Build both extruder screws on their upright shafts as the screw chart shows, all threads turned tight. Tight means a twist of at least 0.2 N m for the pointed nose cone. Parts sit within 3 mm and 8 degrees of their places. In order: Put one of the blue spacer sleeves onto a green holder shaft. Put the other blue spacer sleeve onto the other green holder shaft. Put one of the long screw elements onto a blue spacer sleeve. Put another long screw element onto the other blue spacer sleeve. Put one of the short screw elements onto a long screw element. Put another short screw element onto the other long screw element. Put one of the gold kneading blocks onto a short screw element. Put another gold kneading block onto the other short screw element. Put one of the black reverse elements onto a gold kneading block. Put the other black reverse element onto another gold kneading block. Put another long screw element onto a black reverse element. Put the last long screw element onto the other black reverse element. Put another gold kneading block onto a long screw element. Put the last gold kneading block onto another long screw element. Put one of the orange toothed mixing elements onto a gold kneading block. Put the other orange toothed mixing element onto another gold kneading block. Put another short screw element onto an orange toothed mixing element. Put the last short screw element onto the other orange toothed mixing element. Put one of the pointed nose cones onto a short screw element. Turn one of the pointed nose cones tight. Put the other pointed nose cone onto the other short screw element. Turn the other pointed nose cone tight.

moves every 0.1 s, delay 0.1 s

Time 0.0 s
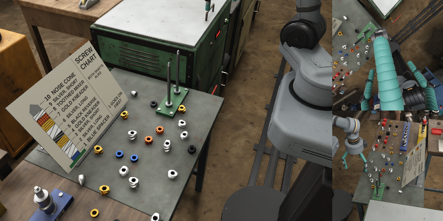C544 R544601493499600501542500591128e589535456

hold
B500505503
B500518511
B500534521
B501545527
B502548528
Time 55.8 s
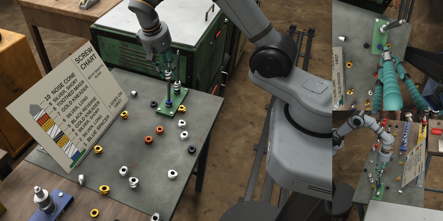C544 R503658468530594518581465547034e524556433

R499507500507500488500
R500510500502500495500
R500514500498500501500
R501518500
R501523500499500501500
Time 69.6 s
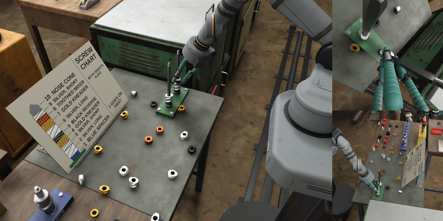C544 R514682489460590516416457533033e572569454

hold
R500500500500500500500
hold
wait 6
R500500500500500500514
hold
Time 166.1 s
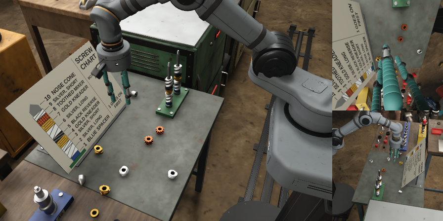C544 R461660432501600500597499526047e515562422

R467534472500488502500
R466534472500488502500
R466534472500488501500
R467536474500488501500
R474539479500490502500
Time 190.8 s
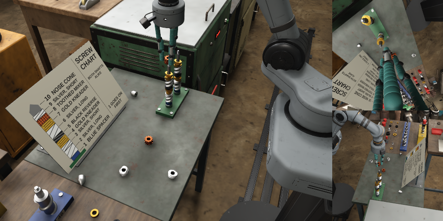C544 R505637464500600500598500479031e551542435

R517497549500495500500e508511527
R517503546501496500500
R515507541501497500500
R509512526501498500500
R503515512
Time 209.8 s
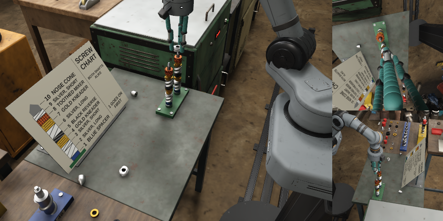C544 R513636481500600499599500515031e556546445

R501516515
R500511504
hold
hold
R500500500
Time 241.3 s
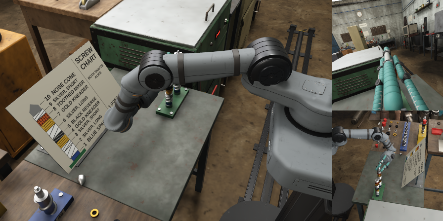C544 R504645468556479580565452442032e495612406

hold
hold
R501502501
R502502501
R502501501
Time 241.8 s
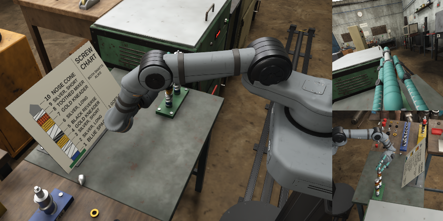C544 R504645468555479581566452442032e495612406

R502501500
R502501499
hold
R501502498
R501501498
R500501498
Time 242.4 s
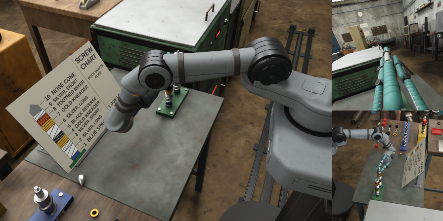C544 R504645468555479581566452443032e495612406

R499501497
hold
R498502498
R497501498
R496501498
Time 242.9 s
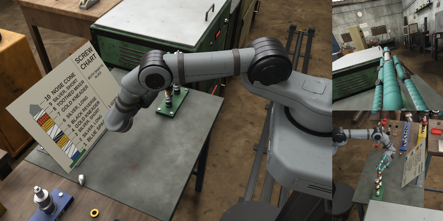C544 R504645468555479580565452442032e495612406

R496502499
R496501500
R495501500
R495501501
R495502502
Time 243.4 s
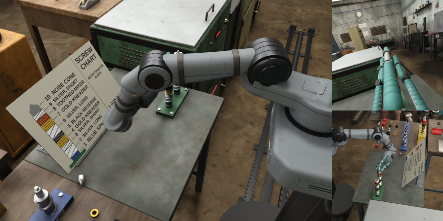C544 R504645468556479580565452441032e494612406

R497501502499500500500
R498501502
R499502501
R500502500500500499500
R501501500
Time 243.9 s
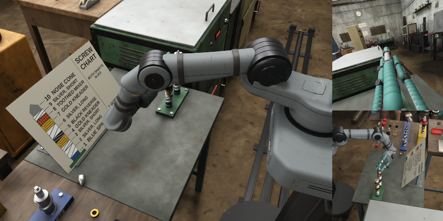C544 R504645468556479580565451441032e494612406

R501501500499501500500
R502501499499501500500
hold
R501501499500500500500
R502502500
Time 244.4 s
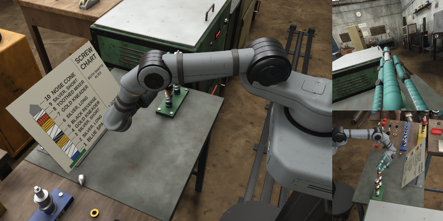C544 R504645468556479580565451441032e494612406

R503501499
hold
R504501500
R505501499
R506501498
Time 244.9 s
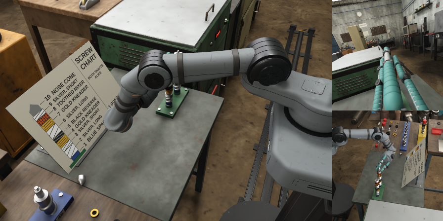C544 R504645468555479580566452442032e495612406

R507501498
hold
R506501499500501500500
R504501499
R503501500500501500500
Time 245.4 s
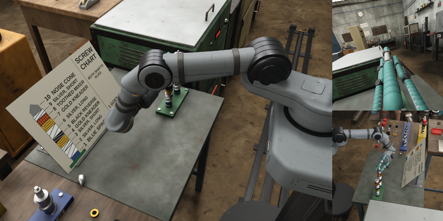C544 R504645468554479581566452443032e495611406

R502500500500500500500
R501499501500498500500
R500498501500498500500
R500498501500498500500
R499499501501498500500
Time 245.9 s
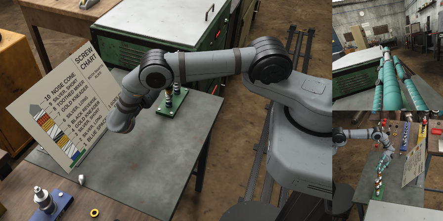C544 R504645468552479583568451445032e495611405

R499500501501498500500
R499501501
R500502501
R499502501
hold
R500502500
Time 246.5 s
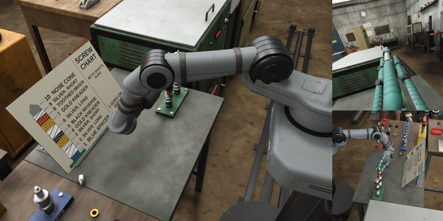C544 R504645468551478583568452445032e496611405

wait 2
R500501499
hold
R500502498
R500501497
R500501496
R499501496
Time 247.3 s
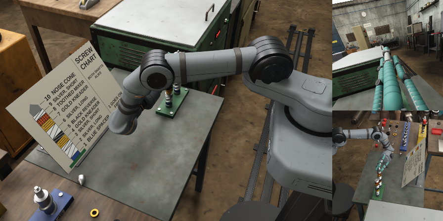C544 R504645467551478583569452446032e496611405

R498502495
R498501494
R497501493
hold
R497501495500499500500
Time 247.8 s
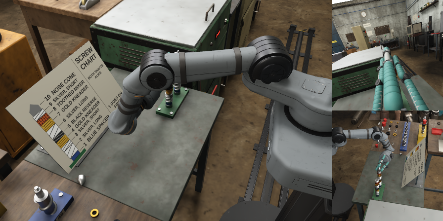C544 R504645467551478583568452445032e495611405

R498501497500498500500
R498502497
R498502498501499500500
R498501499
R499500499500499500500
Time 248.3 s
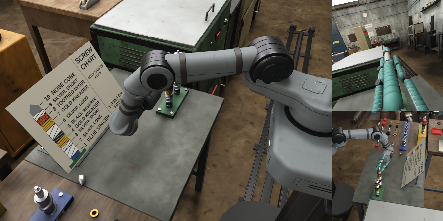C544 R504645467549477584569453446032e496611405

R499499500
R500499500500499500500
R500500500500499500500
R500501500
R500501500
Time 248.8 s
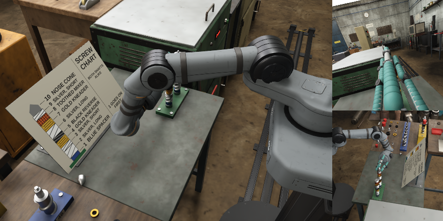C544 R504645468548477585570452447032e496611405

R500501500
hold
R500502500
hold
R499501500
R498501500
hold
R497501501
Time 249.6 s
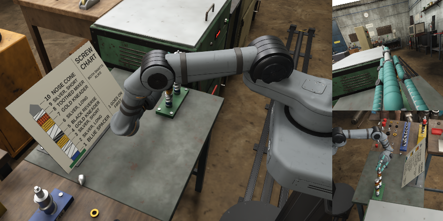C544 R504645468548477584570452447032e496611405

R495501501
hold
R494502502
R493502502
R494501502
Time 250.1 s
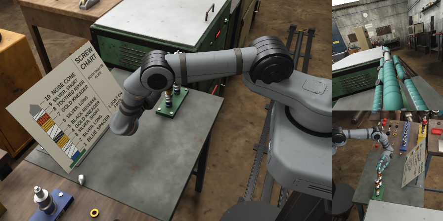C544 R503645468549477584569452446032e495612405

R495501501500499500500
R497499501500500500500
R498498500500500500500
R500498500500501500500
R500500500
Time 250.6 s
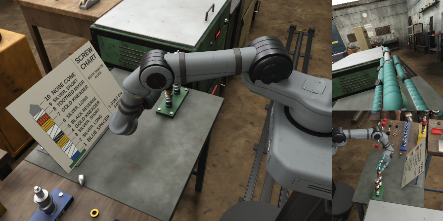C544 R503645468550477583568452445032e495611405

hold
R500501499
R500501500
R500501500500499500500
R500501500
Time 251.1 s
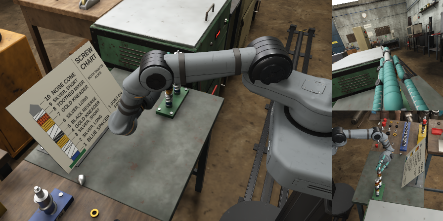C544 R503645468550477583568452445032e495611405

hold
R500502500500499500500
hold
R500501500499499500500
R499501500499499500500
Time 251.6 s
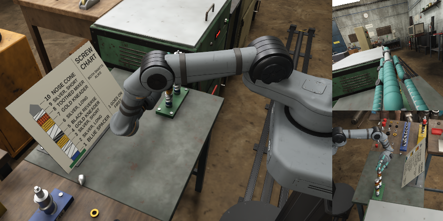C544 R504645467549476584570452446032e496611405

R499501500500499500500
R499501501
hold
R499501502
R499501503
R498502503
R498501504
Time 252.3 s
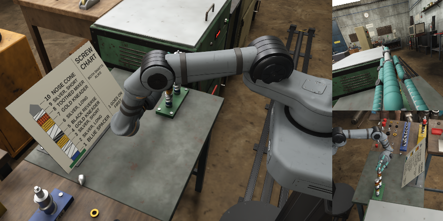C544 R504645468548477584570452447032e496611405

R499501506
R499502507
R499502506
R500501505
R500501503
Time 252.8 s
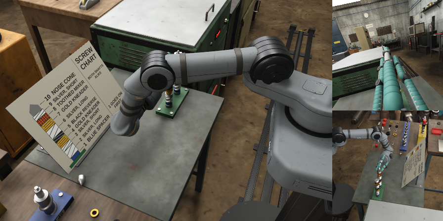C544 R504645468548476584570452447031e496611405

R500502502500501500500
R501502501
R501501500
R501501499
hold
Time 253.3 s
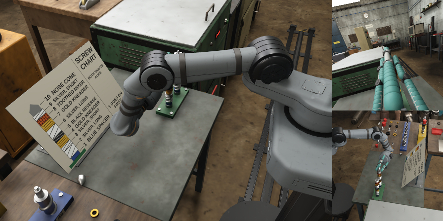C544 R504645468549476584570452446032e496611405

R500501499499500500500
R500501499499499500500
hold
R501502500
R501501501
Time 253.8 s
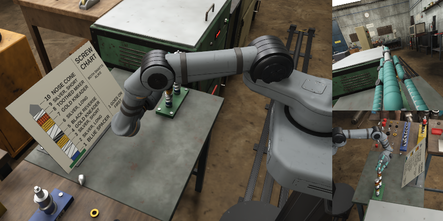C544 R504645467547477585570452447032e496611404

R502501501
R503501501
R504501502
R505501502
R506501502
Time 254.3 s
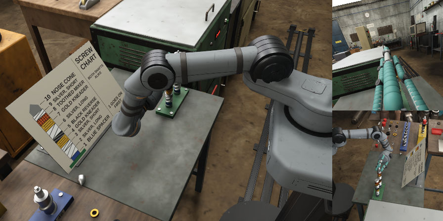C544 R504645468547477585571452448032e496610404

R508501502
hold
R507501502
R505501502
R503501501
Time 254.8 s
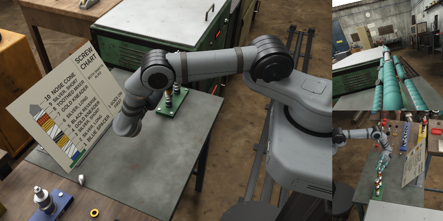C544 R504645468546477586571452449031e496610404

R502501501
R501501501
R500501501
R499501500
hold
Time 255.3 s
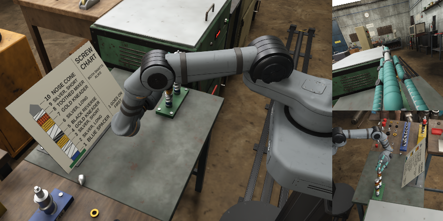C544 R504645468548477585570452447032e496611405

hold
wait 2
R499499500
R498498500
hold
hold
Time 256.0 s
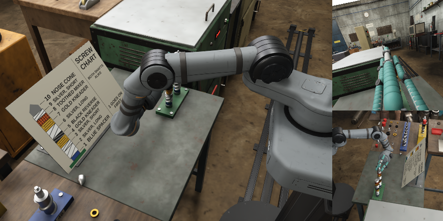C544 R503645468548477585570452447032e496610405

hold
R499499500
hold
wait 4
R499501500
hold
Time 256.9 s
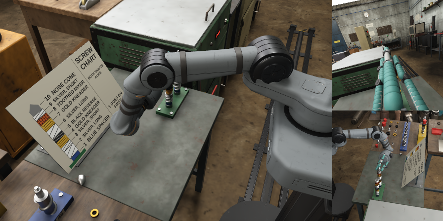C544 R503644468548477585570452447032e496610405

R499502500
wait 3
R499501500
hold
R499501500
R499501500
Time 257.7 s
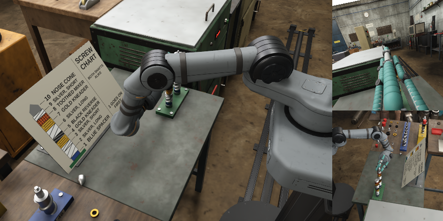C544 R503645468548477585570452447032e496611405

hold
R499502500
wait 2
R500501500
hold
R500502500
hold
R500501500
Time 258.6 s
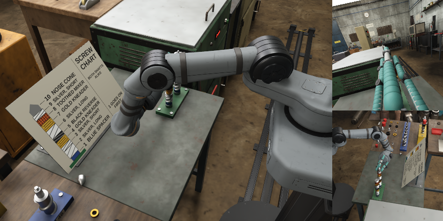C544 R504645468548477585570452447031e496611405

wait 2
R501502500
R500501499
hold
R499502499
R499501500
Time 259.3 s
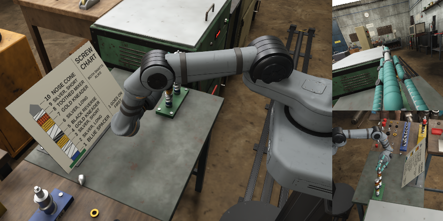C544 R504645467548477585570452447032e496611404

R498501501
hold
R499502501
R499502502
R499501502
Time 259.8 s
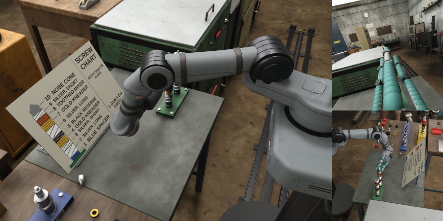C544 R503645468548477585570452447031e496611405

R500501502
R501502502
R501502501
R501501501
R502501500
